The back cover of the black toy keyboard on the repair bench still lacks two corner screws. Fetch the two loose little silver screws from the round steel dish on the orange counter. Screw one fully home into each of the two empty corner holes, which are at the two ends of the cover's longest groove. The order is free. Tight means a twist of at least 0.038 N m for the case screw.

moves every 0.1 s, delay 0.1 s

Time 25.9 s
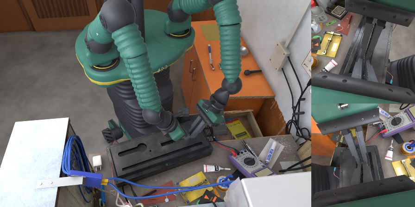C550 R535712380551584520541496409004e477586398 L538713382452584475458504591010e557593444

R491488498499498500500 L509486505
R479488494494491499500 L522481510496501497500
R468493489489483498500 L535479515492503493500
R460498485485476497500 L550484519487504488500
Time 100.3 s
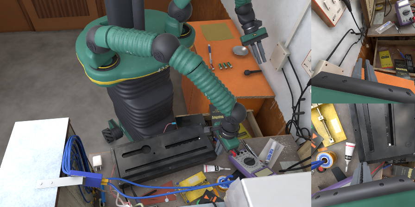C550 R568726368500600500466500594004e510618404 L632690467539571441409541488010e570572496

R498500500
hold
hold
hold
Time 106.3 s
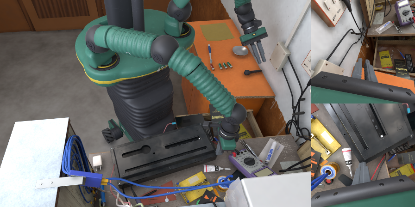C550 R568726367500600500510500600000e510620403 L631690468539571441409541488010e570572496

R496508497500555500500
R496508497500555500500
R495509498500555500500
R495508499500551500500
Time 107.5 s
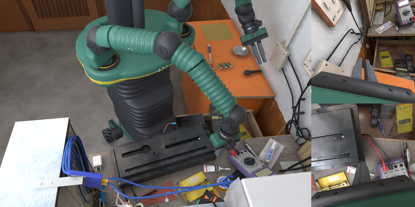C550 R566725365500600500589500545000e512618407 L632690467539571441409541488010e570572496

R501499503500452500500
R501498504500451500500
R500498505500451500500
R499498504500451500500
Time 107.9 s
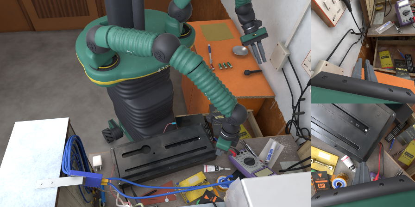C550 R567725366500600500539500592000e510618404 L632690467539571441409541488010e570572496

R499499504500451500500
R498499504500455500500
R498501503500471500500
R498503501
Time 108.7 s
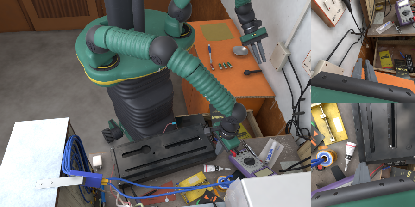C550 R567726368500600500461500592000e508619401 L631690467539571441409541488010e570572496

R499508499501511500500
R499508499501523499500
R499508497501538499500
R499508497500549500500
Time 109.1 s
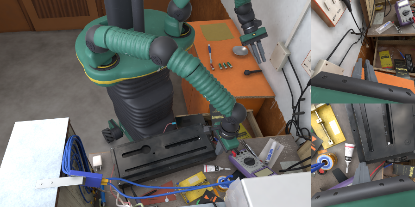C550 R568726368500600500476500597000e509619402 L631690468539571441409541488010e570572496

R498508496500554500500
R497508496500555500500
R497508497501556500500
R496508497500556500500
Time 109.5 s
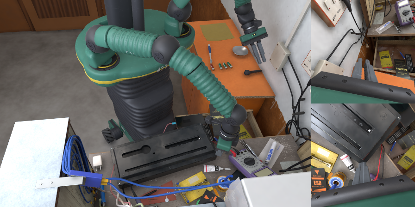C550 R567726366500600500555500583000e511621405 L631690468539571441409541488010e570572496

R495508498500555499500
R495508498500552499500
R496505499500534500500
R498501500
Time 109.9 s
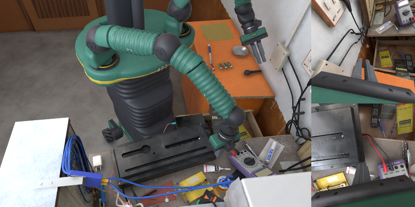C550 R566726365501600500597499524000e512620407 L631690468539571441409541488010e570572496

R498497500
R499494500499498500500
R500494501499481500500
R501495502500463500500
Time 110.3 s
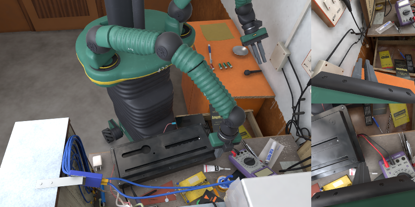C550 R566725365500600500597500524000e512618407 L632690467539571441409541488010e570572496

R501498502500453500500
R502499503500451500500
R501499503500451500500
R501498504500452500500
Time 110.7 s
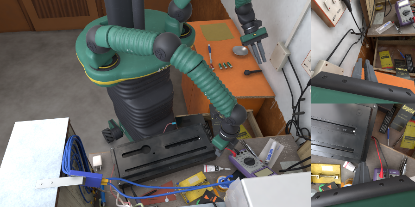C550 R567725366500600500561500579000e510618404 L632690467539571441409541488010e570572496

R500498504500452500500
R500498505500451500500
R501499505500451500500
R502499505500455500500
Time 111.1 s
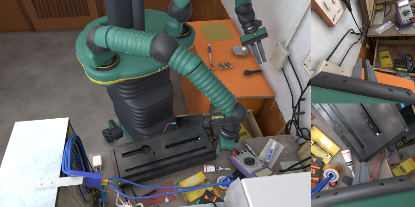C550 R568725367500600500504500600000e509618403 L632690467539571441409541488010e570572496

R501499504500471500500
R500498502
hold
hold
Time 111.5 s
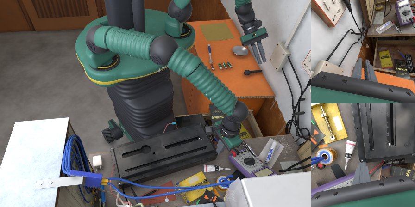C550 R569725368500600500461500592000e508618401 L632690467539571441409541488010e570572496

hold
R496500499
R494502498
R495504498
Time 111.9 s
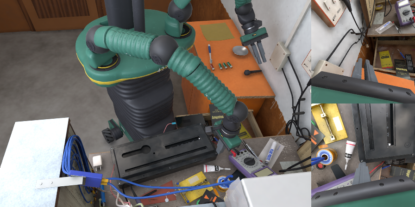C550 R568725368500600500462500592000e508618401 L632690467539571441409541488010e570572496

R497506500
R498506500
R498508500500501500500
R499509500501511500500
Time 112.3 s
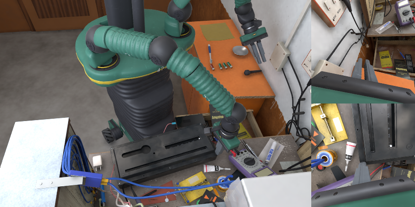C550 R568726368500600499462501592000e508619401 L631690468539571441409541488010e570572496

R499509499501523500500
R499509498501537500500
R499509497501548500500
R498509497500554500500
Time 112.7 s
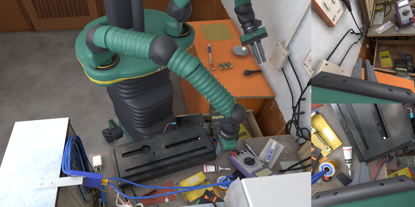C550 R568726367500600500500500600000e509620402 L631690468539571441409541488010e570572496

R497509497500555500500
R497509497500555499500
R496509497500555499500
R496509498500555500500
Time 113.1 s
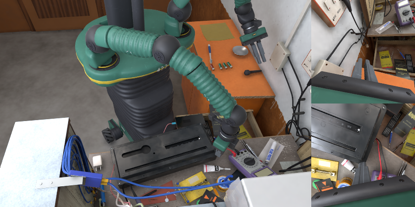C550 R567726365500600500571500570000e511620404 L631690468539571441409541488010e570572496

R496508499500552500500
R497505499500533500500e505502507
R498501500500513500500e503499506
R499498500
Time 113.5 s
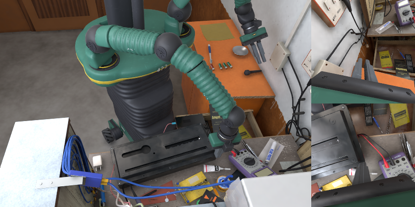C550 R566726365500600500598500520000e512620407 L631690467539571441409541488010e570572496

R499495500499497500500
R500494501499480500500
R501495503500462500500
R502497503500453500500
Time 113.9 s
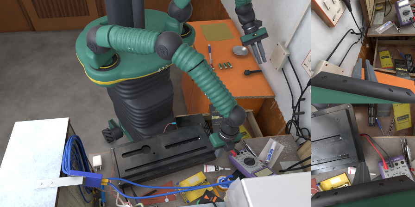C550 R566725365500600500593500537000e512618408 L632690467539571441409541488010e570572496

R502499502500452499500
R501499503500452499500
R500498503500451500500
R500498504500451500500
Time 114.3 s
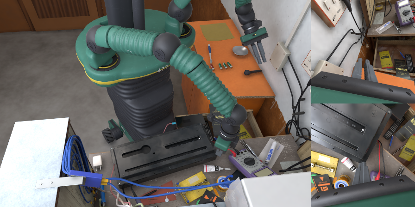C550 R568725366500600500539500592000e510618404 L632690467539571441409541488010e570572496

R499499504500451500500
R498499505500451500500
R498499504500455500500
R498501503500472500500
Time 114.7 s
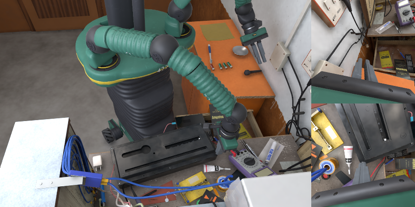C550 R568725368500600500478500597000e509618402 L632690467539571441409541488010e570572496

R498503501500489500500
R499505501
R499505500
R499506501
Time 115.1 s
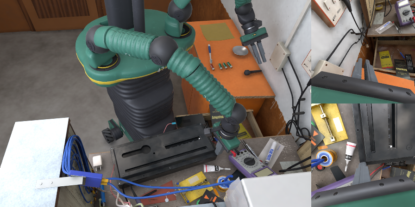C550 R567726368500600500461500592000e508618401 L631690467539571441409541488010e570572496

R499508500500503500500
R499509500500512500500
R499509499501523500500
R499509498501537500500
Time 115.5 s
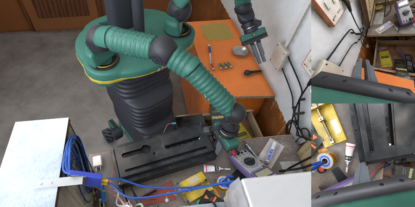C550 R567726368500600499471501596000e509619402 L631690468539571441409541488010e570572496

R499509497501549500500
R498509496500554500500
R498508496500555499500
R497508497500555499500
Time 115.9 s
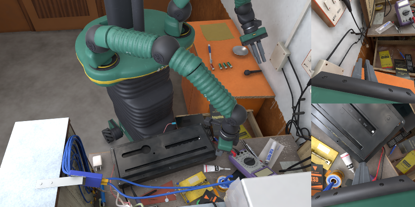C550 R567726366500600500538500593000e510620403 L631690468539571441409541488010e570572496

R496509497500556500500
R496509498500556500500
R495508498500552500500
R496505499500534500500
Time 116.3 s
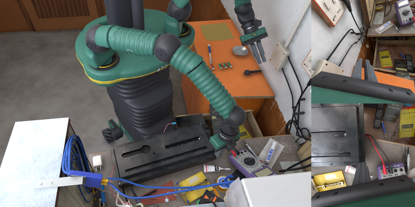C550 R566726365500600500592500538000e512620406 L631690468539571441409541488010e570572496

R498501499
R498497500
R499494500499497500500
R500494500499481499500
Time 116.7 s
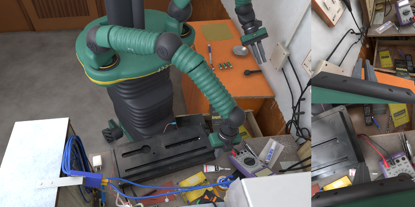C550 R566726365500600500598500519000e512619407 L632690467539571441409541488010e570572496

R501496502500463499500
R501498502500453500500
R502498503500451500500
R501498503500452500500
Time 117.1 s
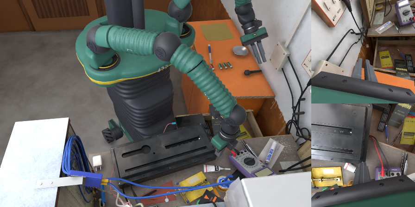C550 R567725365500600500574500567000e511618406 L632690467539571441409541488010e570572496

R501498504500452500500
R500499504500451500500
R500499505500451500500
R501499506500451500500
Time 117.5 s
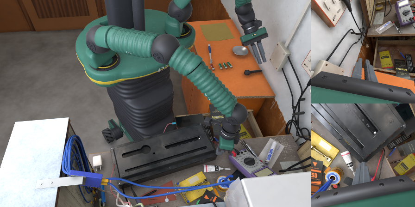C550 R568725367500600500513500599000e510618403 L632690467539571441409541488010e570572496

R502498505500455500500
R501498503500471500500
R500498501
R499499501
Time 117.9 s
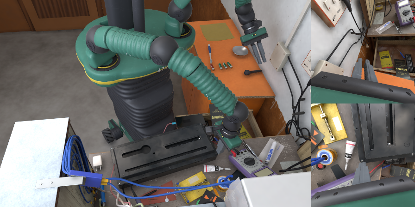C550 R569725368500600500461500592000e508619402 L632690467539571441409541488010e570572496

hold
hold
R496500499
R494501498
R495503498
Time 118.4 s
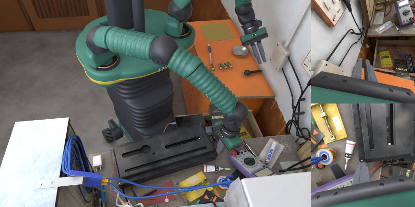C550 R568725368500600500462500592000e508618401 L632690467539571441409541488010e570572496

R497505499
R498507500
R498508500500501500500
R499509500500511500500
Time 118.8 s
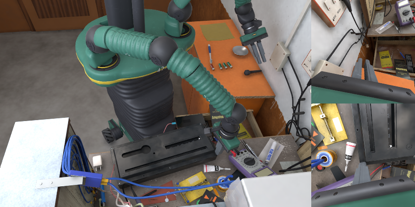C550 R567726368500600500462500592000e508619401 L631690468539571441409541488010e570572496

R499509499500523500500
R499509498501537500500
R499509497501548500500
R498509496500554500500
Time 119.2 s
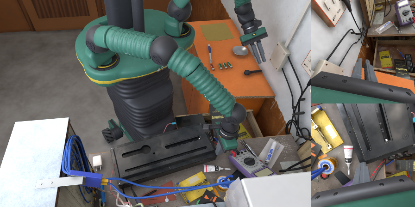C550 R568726367500600500500500600000e510620403 L631690468539571441409541488010e570572496

R497509496500555499500
R496509497500555499500
R496509497500555500500
R495509498500555500500
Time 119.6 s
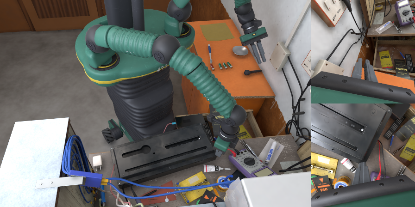C550 R567726366500600500564500577000e511620404 L631690468539571441409541488010e570572496

R495508498500552500500
R496505499500534500500
R497501500
R498498500
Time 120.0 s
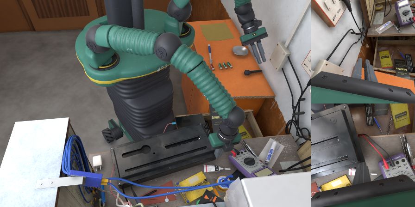C550 R566726365500600500598500521000e512620407 L631690468539571441409541488010e570572496

R499495500500497500500
R500494501499481500500
R501495502499463500500
R501498503500453500500
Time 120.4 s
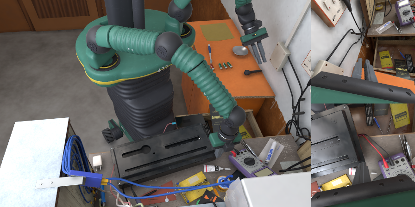C550 R566725365500600500596500529000e512618407 L632690467539571441409541488010e570572496

R502499503500451500500
R501499503500451500500
R501498504500451500500
R500498504500451500500
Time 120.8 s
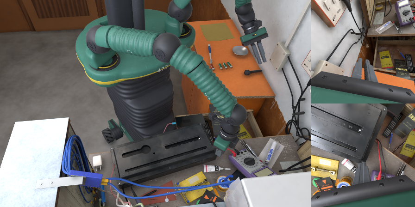C550 R567725366500600500547500588000e510618404 L632690467539571441409541488010e570572496

R499498504500452500500e498501497
R498499504500452500500
R498499504500455500500
R498501502500471500500
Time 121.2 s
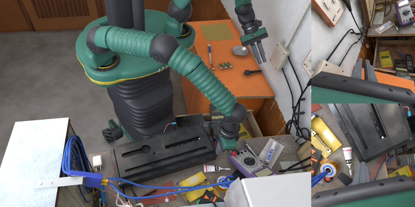C550 R568725367500600500487500599000e509618403 L632690467539571441409541488010e570572496

R498503501500489500500
R498505500500498500500
R499505501
R499506501
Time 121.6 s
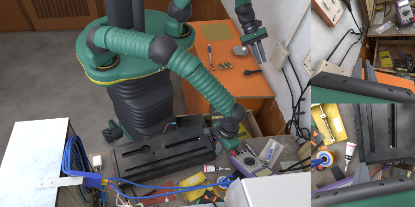C550 R567726368500600500461500592000e508618401 L631690467539571441409541488010e570572496

R499508500500502500500
R499509500501512500500
R500509499501524500500
R499509498501537500500
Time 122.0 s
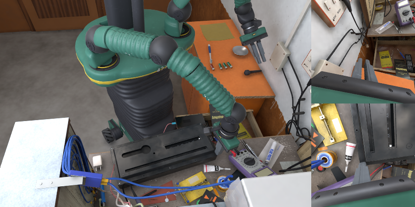C550 R567726368500600499467501594000e509619402 L631690468539571441409541488010e570572496

R499509497500548499500
R498509496500554499500
R498509496501556500500
R497509496501556500500
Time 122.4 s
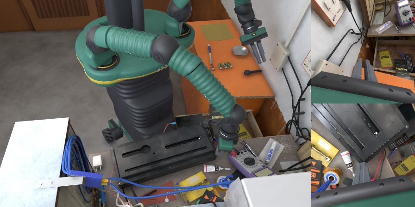C550 R567726366500600499529501596000e510620404 L631690468539571441409541488010e570572496

R496509497500555500500
R496509497499555500500
R495508498500552500500
R496505499500534500500
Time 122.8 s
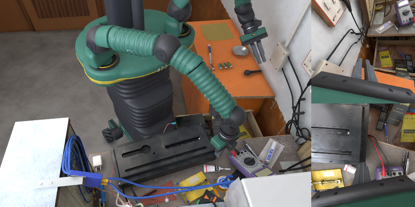C550 R566726365500600500592500538000e512620407 L631690468539571441409541488010e570572496

R497501499
R498498499499503500500
R498495500499498500500
R500494501499481500500
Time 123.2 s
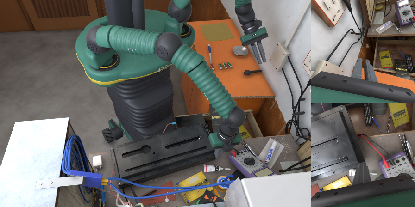C550 R566726365500600500598500519000e512619408 L632690467539571441409541488010e570572496

R502495502500462499500
R502497502500453500500
R501498502500452500500
R501499503500451500500
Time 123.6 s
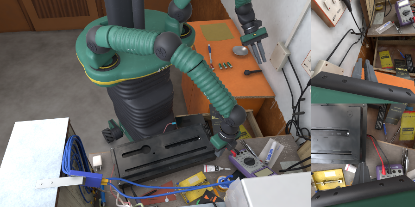C550 R567725365500600500580500560000e511618406 L632690467539571441409541488010e570572496

R500499504500451500500
R500499505500451500500
R500498504500452500500
R502498505500452500500
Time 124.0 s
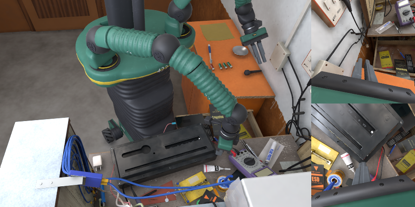C550 R567725367500600500521500598000e510618403 L632690467539571441409541488010e570572496

R502499506500455500500
R501499504500471500500
R500499502500489499500
hold
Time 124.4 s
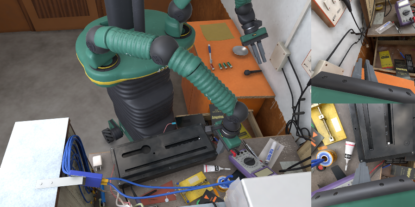C550 R569725368500600500462500592000e508618402 L632690467539571441409541488010e570572496

R499498500500500500500
hold
hold
hold
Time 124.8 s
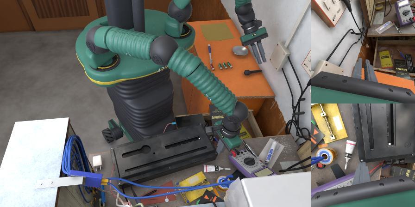C550 R569725368500600500461500592000e509619402 L632690467539571441409541488010e570572496

R496500499
R494502498
R495504498
R497505500
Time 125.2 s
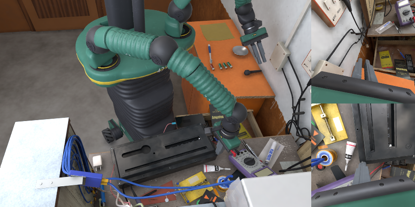C550 R568726368500600500461500592000e508619401 L632690467539571441409541488010e570572496

R498506500
R498509500500502500500
R498509500500511500500
R499509499501523500500
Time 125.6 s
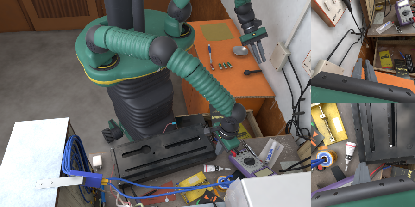C550 R568726368500600499467501594000e508619401 L631690468539571441409541488010e570572496

R499509498501537500500
R498509497501548500500
R497509496500554500500
R497509497500555500500
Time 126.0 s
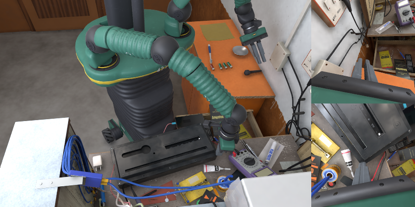C550 R568726366500600500520500598000e510620403 L631690468539571441409541488010e570572496

R496509497500555500500
R495509498501555500500
R495509498500555500500
R495508499500552500500
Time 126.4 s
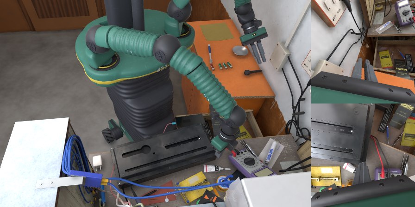C550 R567726365500600500584500555000e511621405 L631690468539571441409541488010e570572496

R496505500500534500500
R497502500
R498498500
R498495500499497500500
